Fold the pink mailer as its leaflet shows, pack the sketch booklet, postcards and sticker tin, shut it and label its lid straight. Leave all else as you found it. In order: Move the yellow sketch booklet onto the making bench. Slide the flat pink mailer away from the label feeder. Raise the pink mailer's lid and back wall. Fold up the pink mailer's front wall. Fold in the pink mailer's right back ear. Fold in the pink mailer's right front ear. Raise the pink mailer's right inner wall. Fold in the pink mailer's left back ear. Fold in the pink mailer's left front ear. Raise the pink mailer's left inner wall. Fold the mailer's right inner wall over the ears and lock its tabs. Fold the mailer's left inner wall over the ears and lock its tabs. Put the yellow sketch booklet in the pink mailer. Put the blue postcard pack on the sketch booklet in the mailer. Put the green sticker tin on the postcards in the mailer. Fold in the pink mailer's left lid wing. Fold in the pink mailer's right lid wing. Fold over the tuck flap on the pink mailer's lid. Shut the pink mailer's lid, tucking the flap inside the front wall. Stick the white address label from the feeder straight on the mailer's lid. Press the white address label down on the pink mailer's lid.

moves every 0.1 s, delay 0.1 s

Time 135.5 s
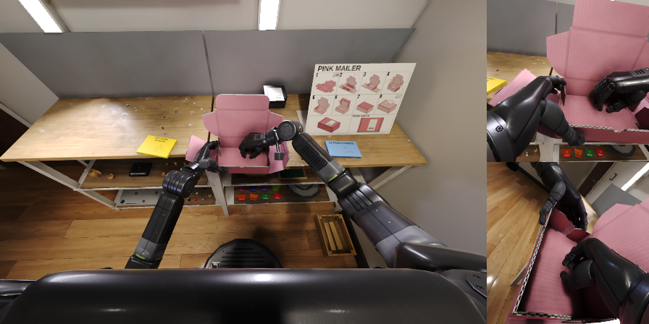C556 R506639354481598505405480523011t515534624i521560625m504560625r488561622l472563609e582605287 L478631347564567537531521407096t515515620i524386620m504390622r487392621l472394601e428627237 E500554

Lr500502501
Lt500498501
Rt500489503 Lt499500500i498503501
Lt499502500i498501501
R500510500 Lt500503499m500500501
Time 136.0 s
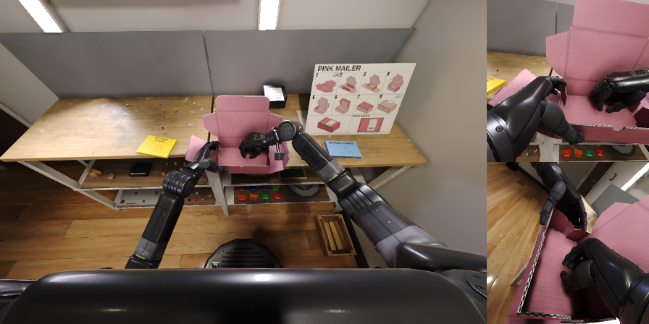C556 R506639354481598506405480523011t515534624i521560625m504560625r488561622l472563609e582605287 L478631347564567537531521407096t515514621i524388620m504391623r487394622l472396602e428627236 E500554

R499507501
R499502501 Lr500501500l500501501
R500495501i500501500m500501500r500501500
R500484499t499487501i500504500m500504500r500504500l500504500
R499472497500500501500t499496500i500501500m499500500r499500500l501500500
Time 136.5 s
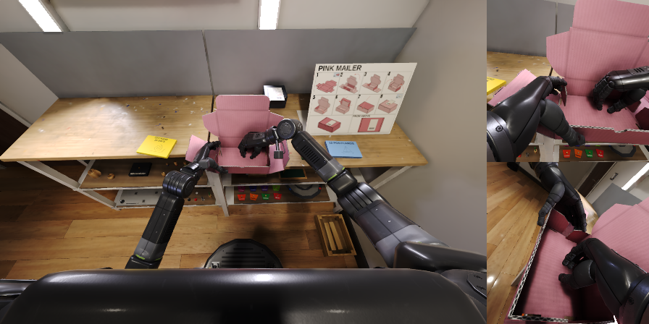C556 R505637354482598505404481523020t515525626i521561625m504561625r488561622l472563609e582604287 L479631346564567537531521407096t515517620i524387621m504391624r487395622l472396603e428627236 E500554

R500463494501500503500t500501499i500505500m500505500r500505500l500505500
R503458492501500505500t500504498i500505500m500505500r500505500l500505500e514491502 L499504501
R513458491501499507500t500503498
R526462493502497510500t500502499l500502500
R539469495502496514500
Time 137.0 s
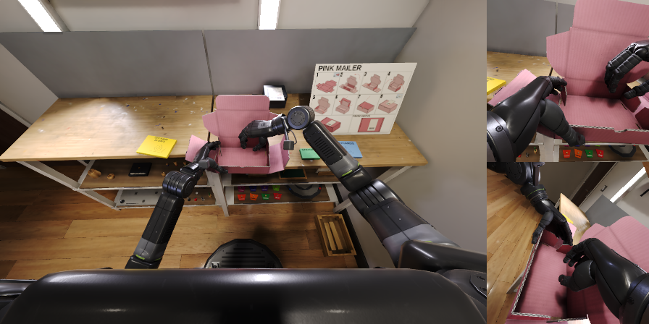C556 R508618350474596507406473522026t515526624i521567625m504567625r487568622l473570609e588601287 L478631346564567537531521407096t515517620i524387621m504391624r487395622l472397603e428627236 E500554

R548476496502495516500
R554484497502494516500
R557493498502495514500
R558502499502496513500
R560507500501496512500
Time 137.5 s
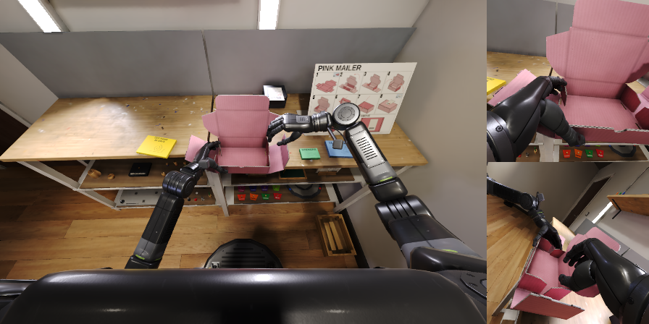C556 R533609348450586508415449512026t515526625i521567625m504568625r487568622l473570609e601601277 L478631346564567537531521407096t515517620i524387621m504391624r487395622l472397603e427627236 E500554

R554509502501496512500
R546510504501496512500
R532522506500494513500
R519536507500493514500
R507533506500494511500
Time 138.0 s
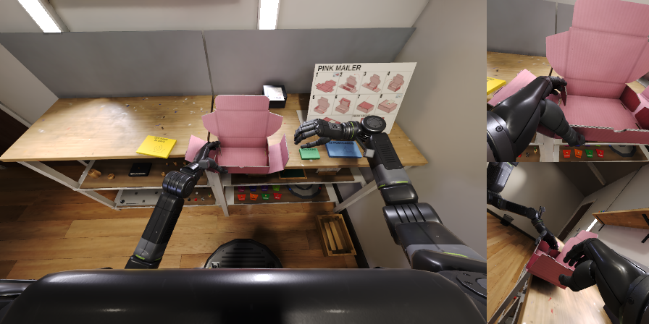C556 R556615349431572505428431505026t515526625i521567625m504568625r487568622l473570609e603601273 L478632346564567537531521407096t515517620i524387621m504391624r487395622l472397603e427627236 E500554

R501517503
hold
hold
hold
hold
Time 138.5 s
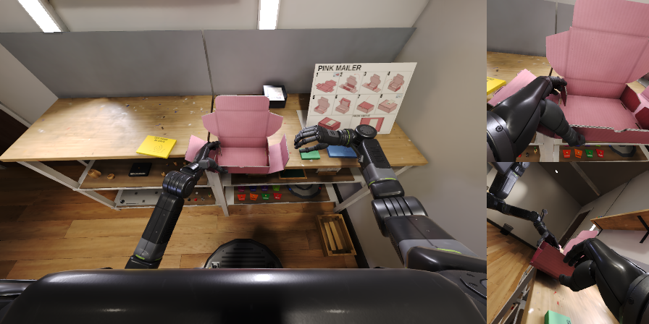C556 R557621350425567502433425502026t515526625i521567625m504568625r487568622l473570609e598602278 L478632346564567537531521407096t515517620i524387621m504391624r487395622l472397603e427627236 E500554

R498500501
hold
R498500500
hold
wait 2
R492515501
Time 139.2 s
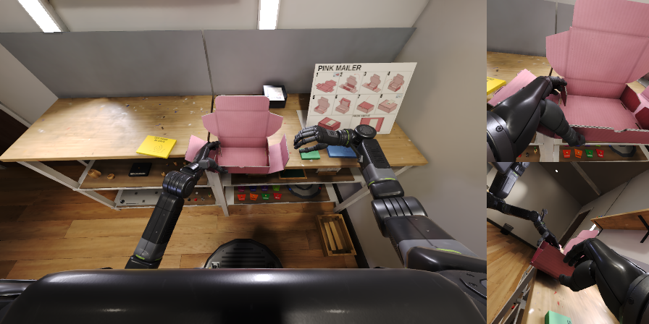C556 R556622350426567502433426502026t515526625i521567625m504568625r487568622l473570609e598602278 L478632346564567537531521407096t515517620i524387621m504391624r487395622l472397603e427627236 E500554

R484528502
R475522502500500497500
R472504502500500495500
R472492501500500495500 L499503501
R473488501e499502497
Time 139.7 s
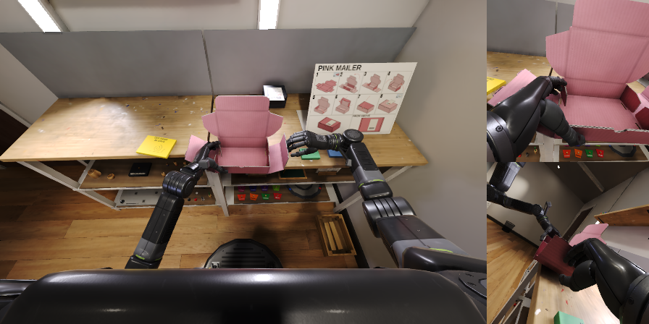C556 R548629350428569502431428502026t515526625i521567625m504567625r487568622l473570609e594605278 L478632346564567537531521407096t515517620i524387621m504391624r487395622l472397603e427627235 E500554

R474487501
R473489501
R469492501
R468495501
R474498501500500498500
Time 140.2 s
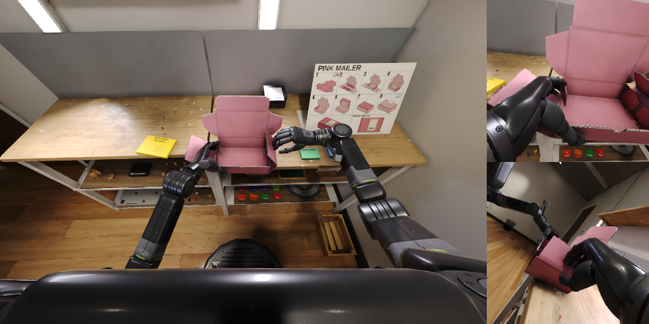C556 R535624351429571502429429502026t515526625i521567625m504567625r487568622l473570609e591606278 L478632346564567537531521407096t515517620i524387621m504391624r487395622l472397603e427627236 E500554

R483501502500500495500
R489505503500500488500
R490509502500500483500
R492510502500501480500
R493511501499501480500t500498500i500502500m500501500r500502500l500502500
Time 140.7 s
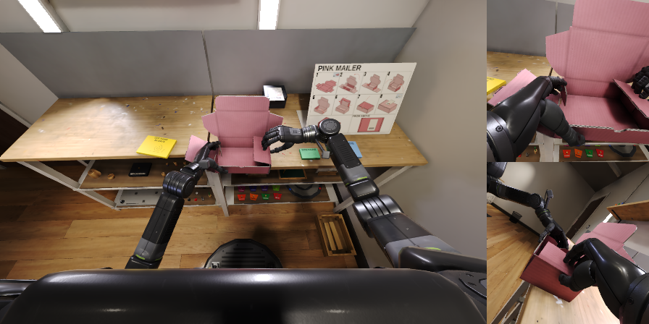C556 R526625352440580502420440502026t515526625i521567625m504569626r487568622l473570609e590606280 L478632346564567537531521407096t515517620i524387621m504391624r487395622l472397603e428627236 E500554

R494512501499500482500 Lt500501499i497501499m500495497r500491496l499492495
R494515501499498483500t500498500 Lt500502499l500493495
R494516500500498483500 Li496500500m500496498l500494496
R496514500500498485500 Li496501501l500497497
Li495502501
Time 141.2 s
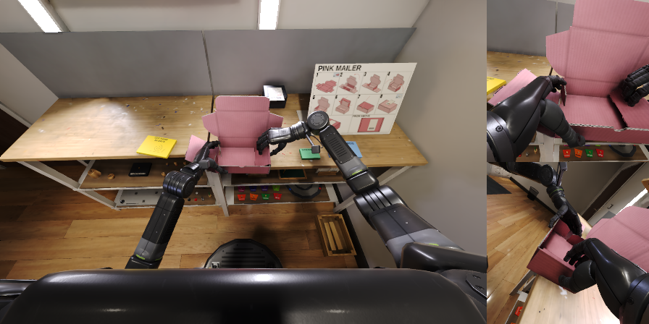C556 R524632352469595501405469501031t515524625i521570625m504570625r487570622l473572609e590602285 L478632346564567537531521407096t515519619i524386619m504387621r487386618l473392599e428627236 E500554

Li495503501
Rm500499500 Li494503501
R500500501t501501500 L500500500500500500500l499498498
Ri500498500m500498499 Li495503501
Li496504501
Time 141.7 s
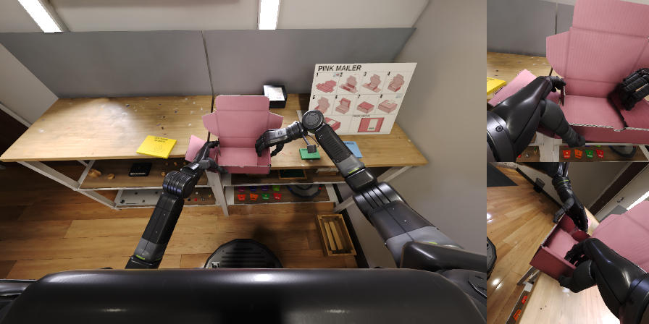C556 R524634352475597501403475500032t515523625i521570625m504570625r487570622l473572609e590601286 L478631346564567537531522407096t516519619i521386620m504386621r487386618l473392600e428627235 E500554

R500500500t500502499 Ll499498498
Ri499498500 Li498503501
hold
R501499500500500501500 L499502501498500500500i499503501
R502495499500501506500 L499504502497500500500l500498498
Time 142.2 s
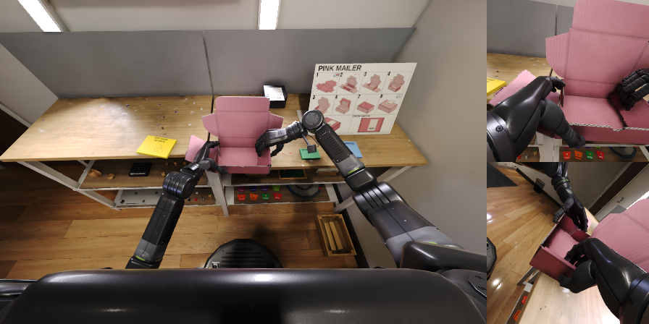C556 R524634352475597500403475500031t515523624i521570626m504570625r487570622l473572609e590601286 L478631346564567538531523408096t516519619i519387620m504386621r487386618l473393600e428627235 E500554

R503495499500501507500t500503500m499498500 L499505502496500500500i500502501
R501501499500499499500
R498509500500498489500i501497499 Ll499498498
R496514500500498484500m500498500
R496515500500498484500t501507499i500494499m501498500r500496500l500496500
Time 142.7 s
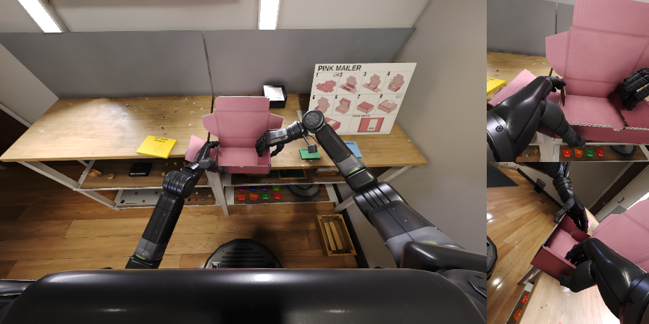C556 R524635352478598500402478499028t515526624i521569625m503569625r487570622l473572609e590601286 L478631346564567537531521407096t515519619i522387620m504386621r487386618l473394601e428627236 E500554

R499510500500497488500t502518495i500490498m501496499r500493500l500494500
R501505500500497493500t503528490i499485496m501493497l500494500 Li496503501
R501503500500497497500t503527490i499486496
R501502500500498498500t502526490i499484495m500493498r500495498l500497500
R502502500500498498500 Li496503501
